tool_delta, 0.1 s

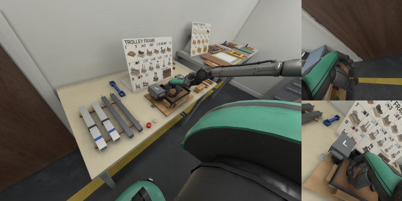R 183 372 452, -1 100 0, -65 0 76, 16, tips 10 32 124, 24 62 125, 7 64 125, -10 41 57, -22 41 51. L -565 270 -199, 0 100 0, 92 0 -38, 31, tips 15 -24 125, 24 -70 125, 6 -70 125, -10 -40 66, -21 -39 60. Base. Head -42 34. Camera 1199, 11 69 71, 99 -16 0

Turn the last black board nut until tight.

R498499500501499515485t511521493i498490496m499488496r500501499l500501499 L500500500500500500499t500500500i500499500m500500500r500500500l500500500 B500500500
